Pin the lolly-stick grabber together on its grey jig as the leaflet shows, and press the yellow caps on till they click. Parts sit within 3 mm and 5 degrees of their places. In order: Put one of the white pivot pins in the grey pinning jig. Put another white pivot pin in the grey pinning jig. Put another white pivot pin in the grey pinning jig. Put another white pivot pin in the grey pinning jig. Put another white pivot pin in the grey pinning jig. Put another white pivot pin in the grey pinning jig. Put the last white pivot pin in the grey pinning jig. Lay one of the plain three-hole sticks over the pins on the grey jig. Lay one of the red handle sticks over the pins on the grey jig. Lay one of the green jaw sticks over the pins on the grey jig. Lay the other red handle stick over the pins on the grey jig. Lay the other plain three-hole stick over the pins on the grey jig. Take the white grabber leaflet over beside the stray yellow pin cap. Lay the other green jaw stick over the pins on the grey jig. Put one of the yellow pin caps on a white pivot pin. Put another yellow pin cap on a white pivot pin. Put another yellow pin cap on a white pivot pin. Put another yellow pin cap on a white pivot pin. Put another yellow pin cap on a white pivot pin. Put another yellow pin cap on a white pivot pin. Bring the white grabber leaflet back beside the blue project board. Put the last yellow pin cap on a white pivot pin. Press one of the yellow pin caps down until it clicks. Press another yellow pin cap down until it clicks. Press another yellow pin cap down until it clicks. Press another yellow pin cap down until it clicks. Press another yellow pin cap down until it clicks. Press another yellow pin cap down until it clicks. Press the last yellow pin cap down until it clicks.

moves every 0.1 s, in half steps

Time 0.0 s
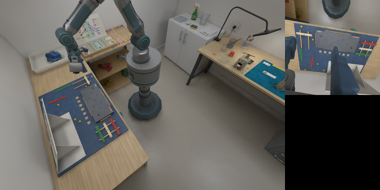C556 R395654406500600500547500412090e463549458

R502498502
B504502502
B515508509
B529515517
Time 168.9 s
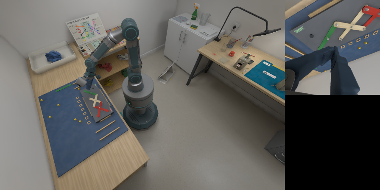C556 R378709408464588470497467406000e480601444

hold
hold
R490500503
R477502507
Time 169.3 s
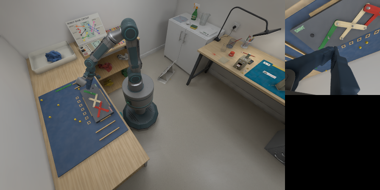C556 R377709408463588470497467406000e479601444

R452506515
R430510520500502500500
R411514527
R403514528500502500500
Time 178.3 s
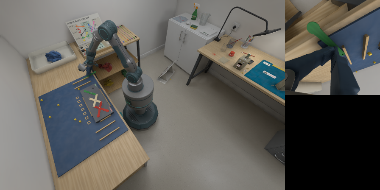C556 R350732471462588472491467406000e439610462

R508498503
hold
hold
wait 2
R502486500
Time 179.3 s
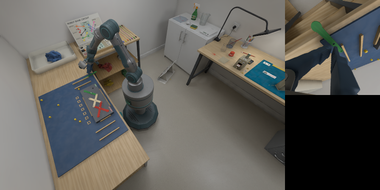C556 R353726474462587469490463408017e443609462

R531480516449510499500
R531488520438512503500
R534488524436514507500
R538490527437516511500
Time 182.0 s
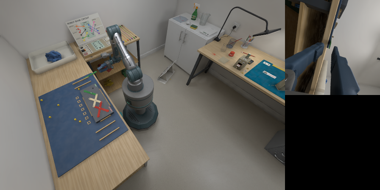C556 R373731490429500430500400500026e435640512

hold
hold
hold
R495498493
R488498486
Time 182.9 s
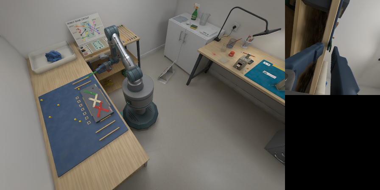C556 R368732485429500430500400500026e431641510

R488500484
R488502486
R490506489
R493506491
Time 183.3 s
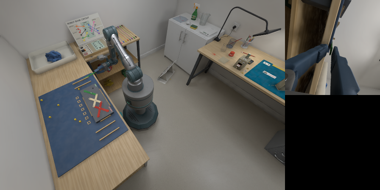C556 R365732482429500430500400500015e428641508

R497504494
R499502494
hold
hold
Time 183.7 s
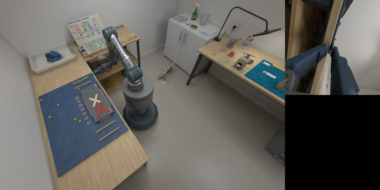C556 R364733481429500430500400500015e427642508

hold
R500498500500500500485
hold
hold
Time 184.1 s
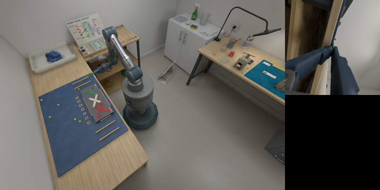C556 R364733482429500430500400500003e427642508

R502498500
hold
hold
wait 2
R504490499
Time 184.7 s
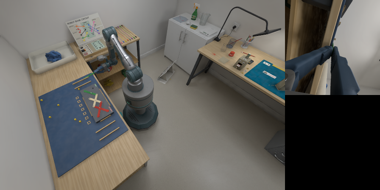C556 R364733482429499430500400501002e427642508

R504478499
R504464501
R506458501
R511450507
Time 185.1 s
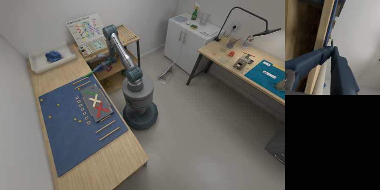C556 R365726482429500430500400500002e430637505

R516446510
R518448512
R518458510
R511470507
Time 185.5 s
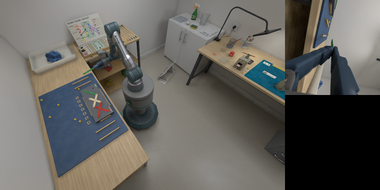C556 R368717484429500430500400500002e436630501

R506482503
R504490501
hold
hold
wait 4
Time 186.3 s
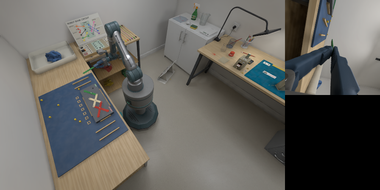C556 R368716485429500430500400500002e437629501

R504490501504502497500
R507482507509506493500
R512464514516512484500
R517450520523516475500
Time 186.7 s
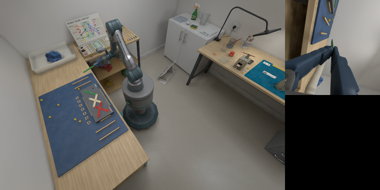C556 R370711487425511434492401493002e442623496

R524436529529520466500
R528432539533524459500
R529436550532528455500
R528446559532534453500
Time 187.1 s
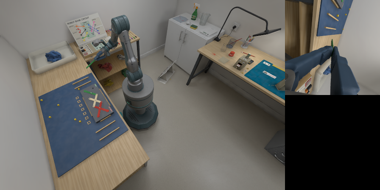C556 R375699495424546453460411477002e461606471

R530460567528542452500
R530472569523550450500
R530482572517552449500
R533488574513554448500
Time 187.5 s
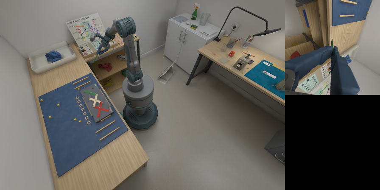C556 R382694509436576486426435485002e472601452

R535494574509554446500
R538498571505554447500
R543502565498554446500
R546506556494554446500
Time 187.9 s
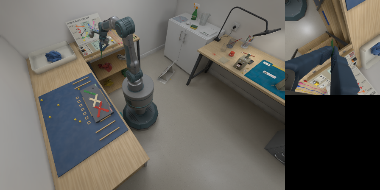C556 R390693523467594505407467518002e471601452

R544508542492560455500
R540508529489566467500
R535508519489570477500
R530508514487572482500
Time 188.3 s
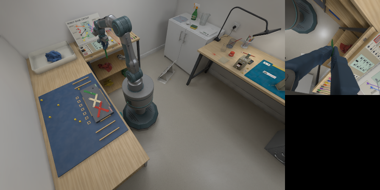C556 R397695530491599506421489561002e465603458

R528508512488572484500
R529508508486572488500
R529508508484572490500
R529510506485572492500
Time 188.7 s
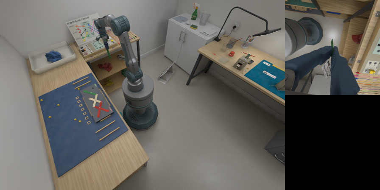C556 R402696532500600498461502592002e462604464

R525508505485570494500
R525508503485564496500
R522506501488554498500
R518506501490546499500
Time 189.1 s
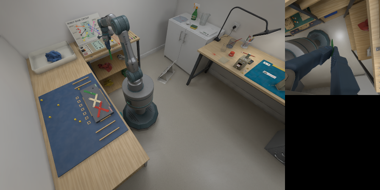C556 R406698532500599489500511599002e461605468

R514504500492536501500
R512502500492528501500
R510502499494520501500
R506500499498512500500
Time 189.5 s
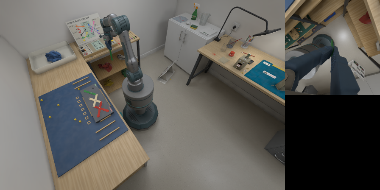C556 R409699532497599483521517596002e462605469

R504498499500506500500
hold
hold
hold
B496500496
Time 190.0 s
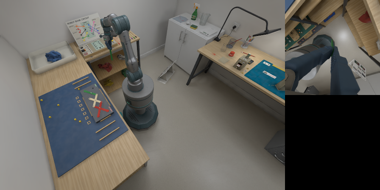C556 R409699533496599483524517596002e462605469

B484502485
B467505471
R508498503498500502500 B455507461
B451507458
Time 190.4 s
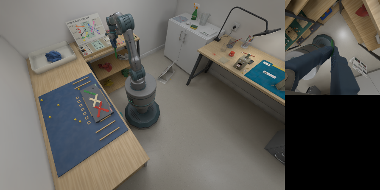C556 R425699543495599484530517594002e473605476

B457506462
B470504474
B487501487
B495498492
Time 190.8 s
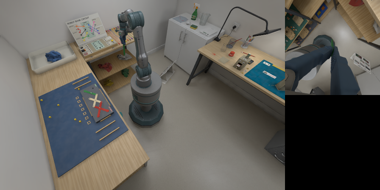C556 R444699555493598483538518591002e486605484

B494494487
B489489477
B484485467
B480481458
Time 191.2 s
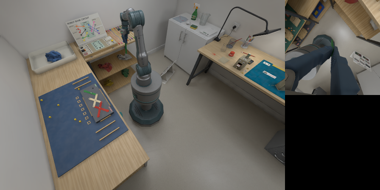C556 R450699563493599484543517589002e489605490

B475478451
B471475443
B468472436
B465470429
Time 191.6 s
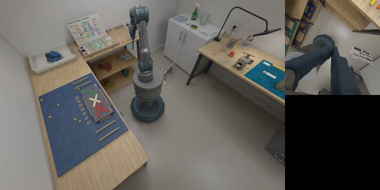C556 R472699585490598486556517581002e499605507

B462468424
B459466419
B457464416
B456463414
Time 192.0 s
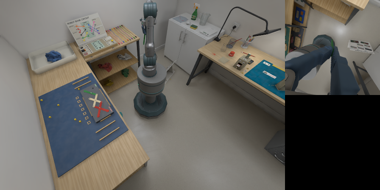C556 R508699609487598488573517566002e517605527

B455463413
B455463412
B455464413
B456464414
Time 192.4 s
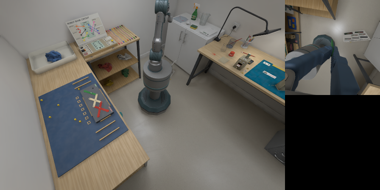C556 R554699625485598491587518546002e542605543

B458465417
R500498498 B460467421
B463469427
B466471432
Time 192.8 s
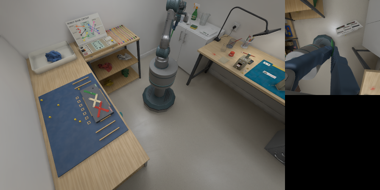C556 R598699630483598495595518526002e568605553

B469473438
B473476445
B477479454
B481483462
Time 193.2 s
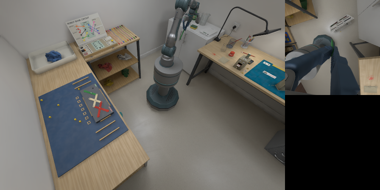C556 R629699627482598498598518510002e587605556

B485487471
B490491480
B495496490
hold
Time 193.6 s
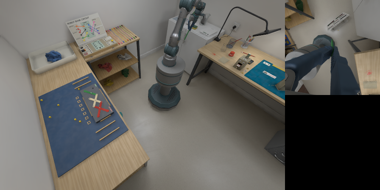C556 R641699625482598499598518504002e594605556

hold
hold
hold
hold
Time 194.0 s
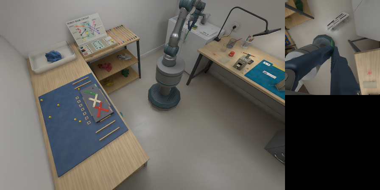C556 R641699625483598499598517504002e594605556

hold
R500504498
R500518498e502518502
R500534498e502536502
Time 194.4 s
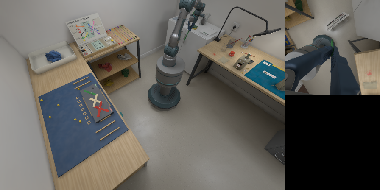C556 R641702625483598499598517504002e595606556

R498542498e500548502
R498536498e500544500
R500522498e500530500
hold
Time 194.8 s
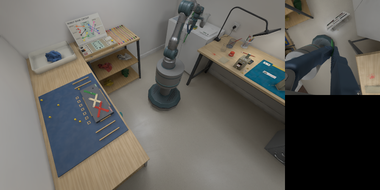C556 R641709625483598499598517504002e594615556

R500498498
hold
hold
hold
R496506501500502500500
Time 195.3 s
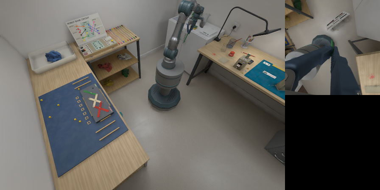C556 R640709625483598499598517504002e594615556

R492516501500506500500
R485534506500514502500
R479550509501520504500
R472570514501526504500
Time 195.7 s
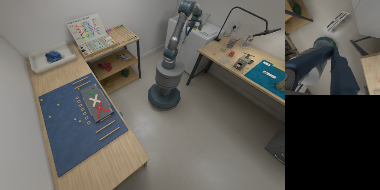C556 R637717626481598501598519493002e595615558

R466586517503532504500
R460596518503536504500
R458600520503538504500
R460604520503540504500
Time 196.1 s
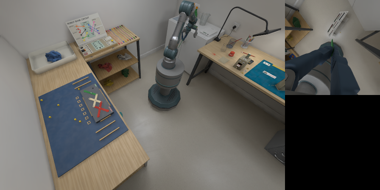C556 R629738631479598506592522469002e598618564

R464606517505542505500
R470606514505540505500
R475608512505536503500
R483610506504524501500
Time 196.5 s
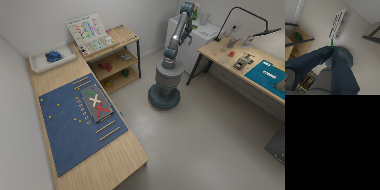C556 R623760634478597514580525446002e603623574

R488612502
R499612496
R507612495
R515610492
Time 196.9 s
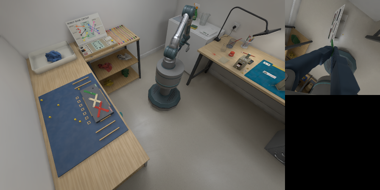C556 R624784634478596515579526445002e613634587

R519610489
R523610489
R527610488500500498500
R529608488
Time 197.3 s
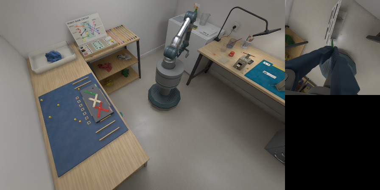C556 R628807632478597515579526445002e624651598

R529608488
R531608488
R531608490
R531606492
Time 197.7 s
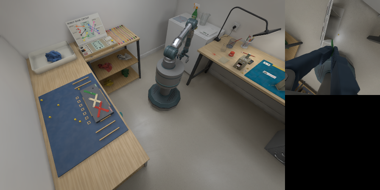C556 R634830629478597515579526445002e636672605

R527608492
R522610495
R516610496
R512610498
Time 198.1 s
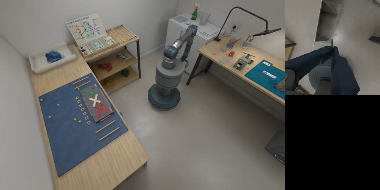C556 R638853628478597514579526445002e643694607

R508610501
R504612501
R500612502
R499608504
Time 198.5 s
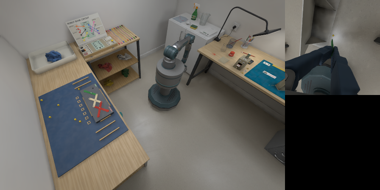C556 R639874628478597514579526445002e644717608

R499602504
R499592504
R499584504
R499570504
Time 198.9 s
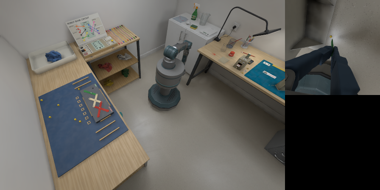C556 R638896629479597514579526445002e641738606

R496560503
R499546504
R498536502
R500524502
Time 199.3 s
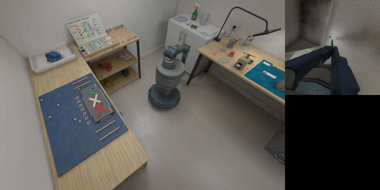C556 R638905629479597515579526445002e638749604

R500514500
R500504500
hold
hold
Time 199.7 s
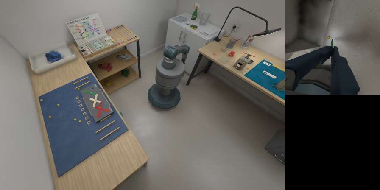C556 R638907629479597515579526445002e638752603

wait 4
R498506502
R494514503
R492520503
R493520505
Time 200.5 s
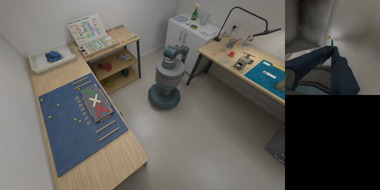C556 R637909630479597515579526445002e636755603

R493520505
R495516505
R496512503
R498510502
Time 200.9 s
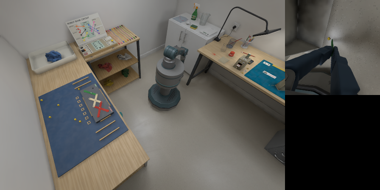C556 R636914631479597515579526445002e634759602

R498510502
R498510498
R500506500
R500502500
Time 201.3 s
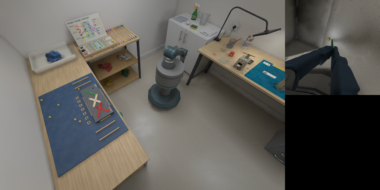C556 R636915631479597515579526445002e633762601

hold
hold
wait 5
R498500502
R497498505
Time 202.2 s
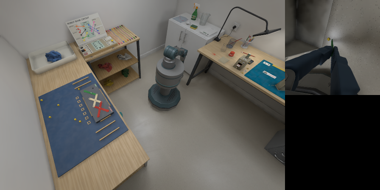C556 R636915631479597515579526445002e633762601

R495496509
R493498511
R493498511
R493498507
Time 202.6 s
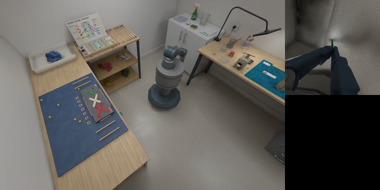C556 R635915633479597515579525445002e632762602

R493498509
R493498509
R493498509
R493498507
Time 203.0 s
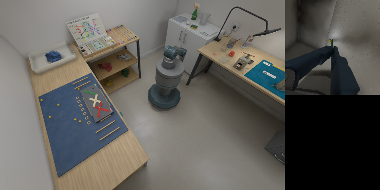C556 R633915635479597515579525445002e630762603

R493498509
R493498509
R495498505
R496498503
